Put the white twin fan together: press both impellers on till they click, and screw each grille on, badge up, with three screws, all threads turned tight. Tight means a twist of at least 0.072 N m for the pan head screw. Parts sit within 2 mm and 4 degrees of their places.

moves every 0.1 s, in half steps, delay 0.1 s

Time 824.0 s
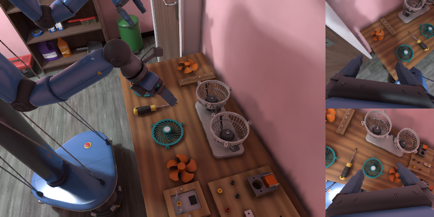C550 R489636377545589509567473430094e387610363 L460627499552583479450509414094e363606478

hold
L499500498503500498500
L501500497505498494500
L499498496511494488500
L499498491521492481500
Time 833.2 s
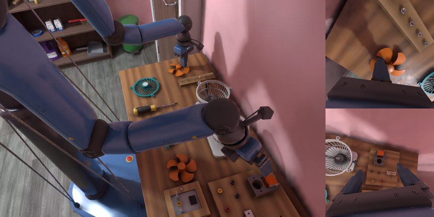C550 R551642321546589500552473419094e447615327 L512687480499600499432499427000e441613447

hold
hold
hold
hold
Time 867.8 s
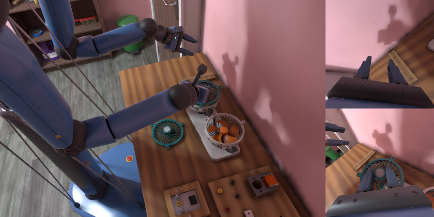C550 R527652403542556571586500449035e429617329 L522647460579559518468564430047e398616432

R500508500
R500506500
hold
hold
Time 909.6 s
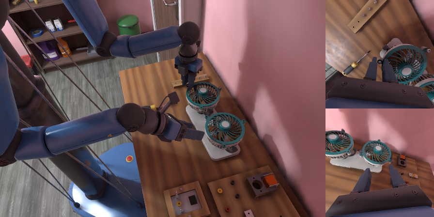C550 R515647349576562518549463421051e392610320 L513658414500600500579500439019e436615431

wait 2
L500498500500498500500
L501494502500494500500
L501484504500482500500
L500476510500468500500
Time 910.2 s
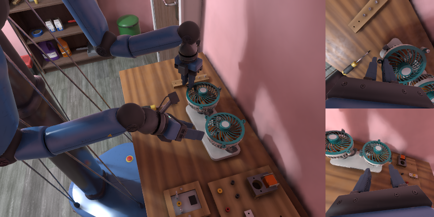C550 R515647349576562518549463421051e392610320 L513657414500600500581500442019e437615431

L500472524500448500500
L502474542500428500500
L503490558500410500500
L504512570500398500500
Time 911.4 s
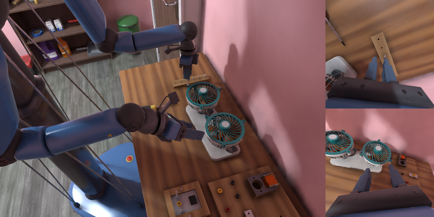C550 R515647349576562518549463421051e392610320 L514679449499600500521500598019e436615438

L501518512502478499500
L501506504500490500500
L499502503
hold
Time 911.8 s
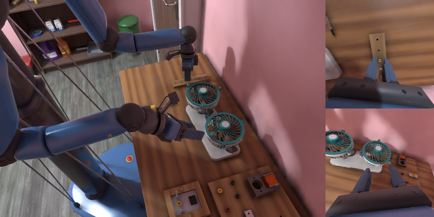C550 R515647349576562518549463421051e392610320 L515683451500600500506500600019e436615439

hold
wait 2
L501504497
L501510497
L502512499
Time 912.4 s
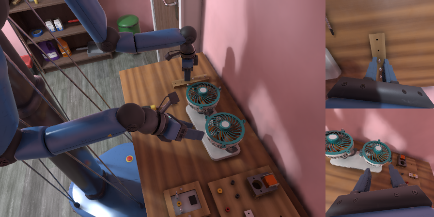C550 R515647349576562518549463421051e392610320 L514684451500600500506500600019e436615439

L500510500
L500506500
hold
hold
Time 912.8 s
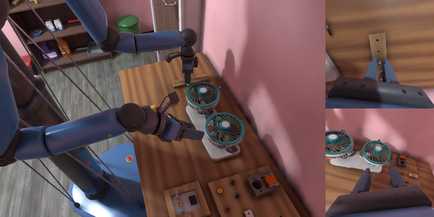C550 R515647349576562518549463421051e392610320 L515686451499600500506500600019e437615439

L500498500502500499481
hold
hold
hold
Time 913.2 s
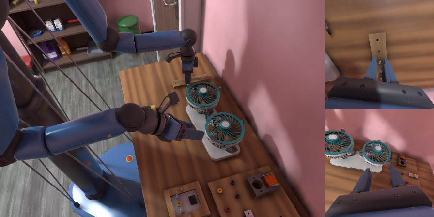C550 R515647349576562518549463421051e392610320 L515686451500600501506499600012e437615439

hold
hold
hold
hold
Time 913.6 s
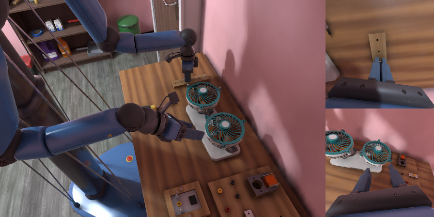C550 R515647349576562518549463421051e392610320 L515686451500600501506499600007e437615439

L500492500
L500486500
L499488498
L499492496498496501500
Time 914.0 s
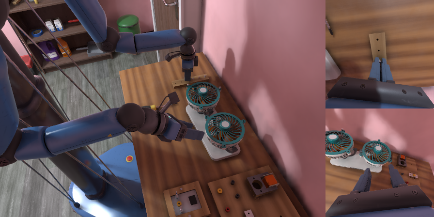C550 R515647349576562518549463421051e392610320 L515684451500600501506499600007e436615439

L501486487498486501500
L503476479500476500500
L504462463500462500500
L505446451500448500500
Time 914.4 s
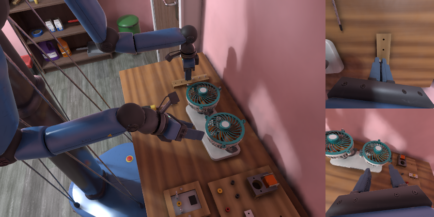C550 R515647349576562518549463421051e392610320 L515678446500600500487500599007e436615438

L507434439500434500500
L509426431500424500500
L510420426498420501500
L510422423498416501500
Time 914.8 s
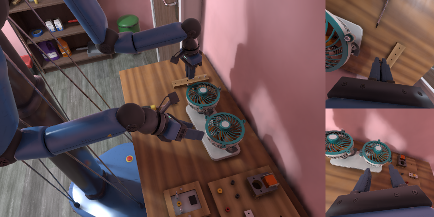C550 R515647349576562518549463421051e392610320 L517662431500600500437500578007e438614434

L510430418500412500500
L509442417500410500500
L510458416498406501500
L511472413498404501500
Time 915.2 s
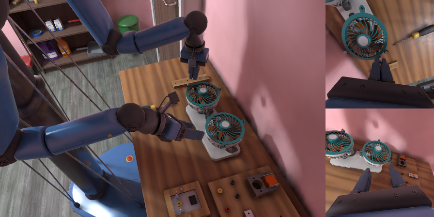C550 R515647349576562518549463421051e392610320 L519649413500600500402500520007e444612429

L510488411500404500500
L511498410499402498500
L510504418499410498500
L509508428500420500500
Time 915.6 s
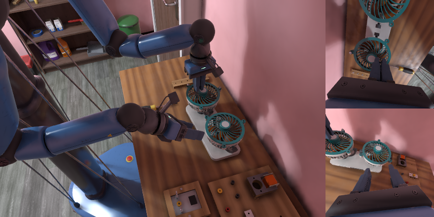C550 R515647349576562518549463421051e392610320 L522648393500600501413500450007e450609422

L506510445500438500500
L504508463499456498500
L503506479499474498500
L500502490498488501500
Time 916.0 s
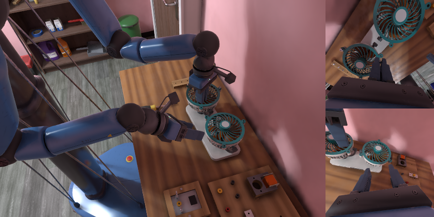C550 R515647349576562518549463421051e392610320 L523650384500600501436500423007e452608418

L501500497
hold
hold
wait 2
L500506500
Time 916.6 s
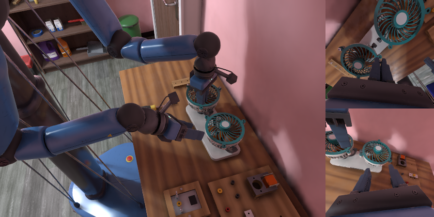C550 R515647349576562518549463421051e392610320 L523650384499600500437500422007e453607418

L498514501
L498520501501500497500
L500524500
L500522500
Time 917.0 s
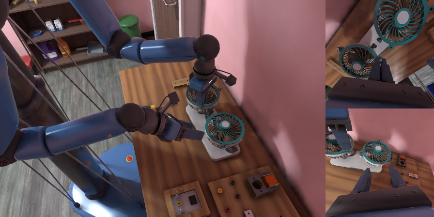C550 R515647349576562518549463421051e392610320 L523653384500600500437500422007e451608418

L500518500
L500514500
L500510500
hold
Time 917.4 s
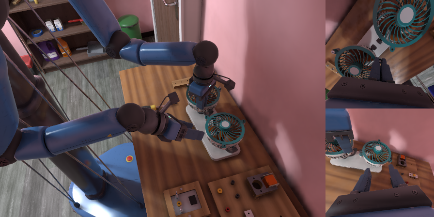C550 R515647349576562518549463421051e392610320 L523657384500600500437500422007e451608418

L500502500
hold
hold
L500502500500550500500
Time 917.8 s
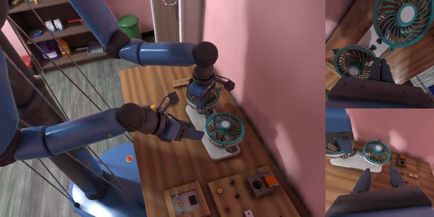C550 R515647349576562518549463421051e392610320 L523657384501600500437501422007e451608418

L500502500500600500500
L500502500500616500500
L500502500500616500500
L500502500500618500500
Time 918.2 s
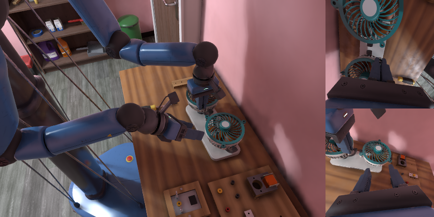C550 R515647349576562518549463421051e392610320 L523658384501600500400501492007e451608418

L500502500500618500500
L500502500500618500500
L500502500500618500500
L500502500500618500500
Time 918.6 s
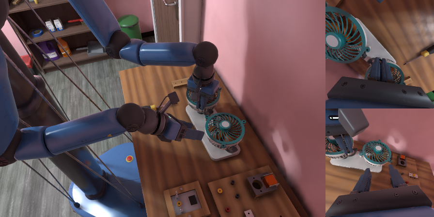C550 R515647349576562518549463421051e392610320 L523658384501600500431500573007e451608418

L500502500500618500500
L500502500500620500500
L500502500500620500500
L500502500502618499500
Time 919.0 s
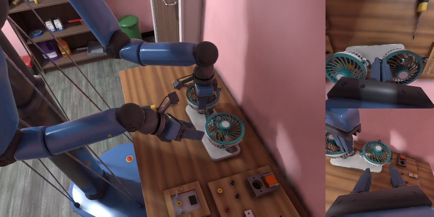C550 R515647349576562518549463421051e392610320 L523658384500600500514500599007e451608418

L500502500502618499500
L500502500500618500500
L500502500500618500500
L500502500500620500500
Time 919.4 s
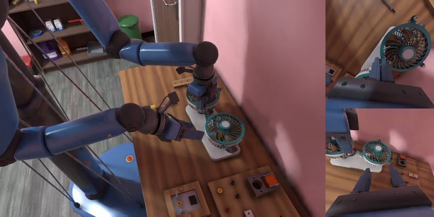C550 R515647349576562518549463421051e392610320 L523658384500600500586500551007e451608418

L500502500500620500500
L500500500502618499500
L500500500502618499500
L500500500500618500500
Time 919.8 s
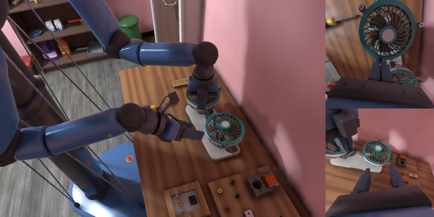C550 R515647349576562518549463421051e392610320 L523658384500600500593500464007e451608418

L500500500500608500513
L500500500500566500500
L500500500500524500500
hold
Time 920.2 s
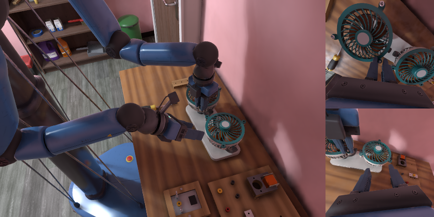C550 R515647349576562518549463421051e392610320 L523658384500600500563500422020e451608418

hold
L500500500
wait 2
L501492502499500496500
L501484502498500489500
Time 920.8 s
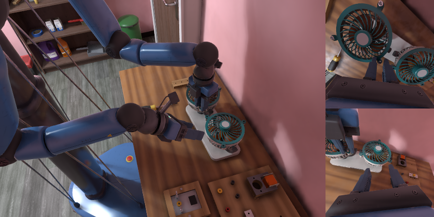C550 R515647349576562518549463421051e392610320 L523657384502600500563499422020e451608418

L504470502495500479500
L509456506493500471500
L509444513490500461500
L510440522489500452500
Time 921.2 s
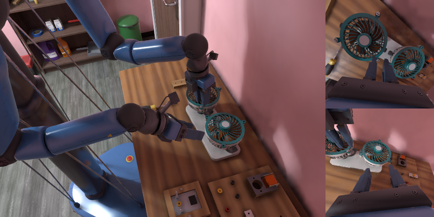C550 R515647349576562518549463421051e392610320 L525648385523597494560481423020e442612422

L509448535487500449500
L511458548486500447500
L510470561488500447500
L509482566490500449500
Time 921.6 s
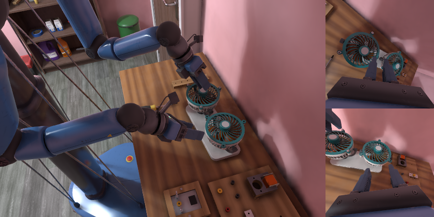C550 R515647349576562518549463421051e392610320 L527638395559580486547452426020e422617432

L506490562490500456500
L503492551491500465500
L502494535493498476500
L502496521497498485500
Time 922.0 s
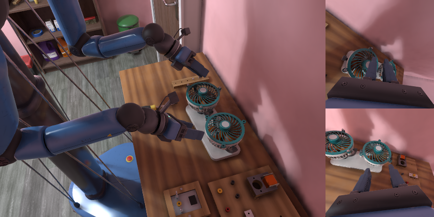C550 R515646349576562518549463421051e392610320 L527636406577560481532437430020e406617438

L501500509500500493500
hold
hold
hold
